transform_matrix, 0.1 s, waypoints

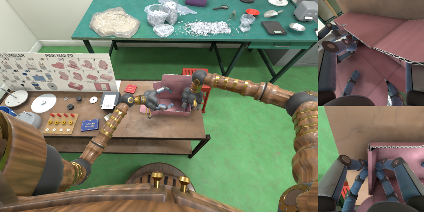R 629 -126 38, 0 2 -100, 65 76 2, 20, tips 0 -19 173, 21 9 174, 9 20 173, -15 -4 172. L 642 37 67, 46 -75 -46, -41 28 -87, 102, tips 0 59 178, 63 0 178, 0 -63 179, -63 -1 179. Base. Camera 98 10 858, 52 7 -85, 14 -99 0
right matrix: -0.761 0.648 0.001 0.629 0.648 0.761 0.019 -0.126 0.012 0.015 -1.000 0.038; gripper: 0.020; thumb: 0.000 -0.019 0.173; index: 0.021 0.009 0.174; middle: 0.009 0.020 0.173; ring: -0.015 -0.004 0.172
left matrix: -0.787 -0.406 0.465 0.642 -0.592 0.284 -0.754 0.037 0.174 -0.869 -0.464 0.067; gripper: 0.102; thumb: 0.000 0.059 0.178; index: 0.063 0.000 0.178; middle: 0.000 -0.063 0.179; ring: -0.063 -0.001 0.179
base: 0.000 0.000 0.000

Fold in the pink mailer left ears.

right matrix: -0.756 0.654 -0.002 0.628 0.654 0.756 0.005 -0.129 0.005 0.002 -1.000 0.027; gripper: 0.000; thumb: 0.000 -0.008 0.167; index: -0.002 0.000 0.161; middle: 0.000 -0.001 0.161; ring: 0.001 0.000 0.162
left matrix: -0.782 -0.418 0.463 0.641 -0.597 0.285 -0.750 0.038 0.181 -0.863 -0.472 0.054; gripper: 0.139; thumb: 0.000 0.095 0.178; middle: 0.000 -0.064 0.179; ring: -0.059 0.004 0.178
base: 0.000 0.000 0.001
